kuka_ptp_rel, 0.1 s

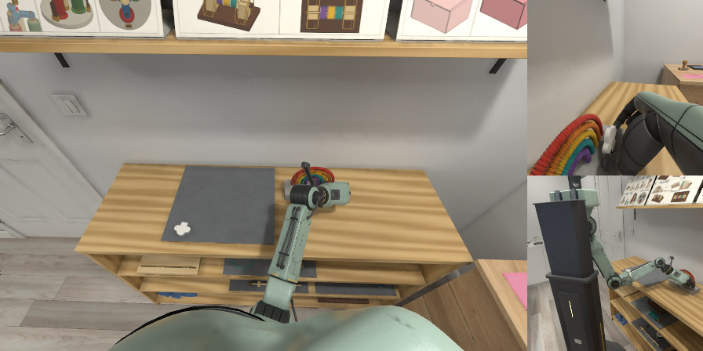R joints 58 14 97 -30 -66 86, 356 -600 63, 43 -44 -79, -66 -75 5, 35, tips 18 18 148, 20 91 150, 8 54 76, -13 52 67. Torso joints 632. Base. Head -40 49. Camera 90 -50 788, 50 -41 -76, -64 -77 0

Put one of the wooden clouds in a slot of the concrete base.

PTP_REL {A1 0.26, A2 -0.31, A3 0.14, A4 0.57, A5 0.63, A6 0.42}
GRIP(20.5)
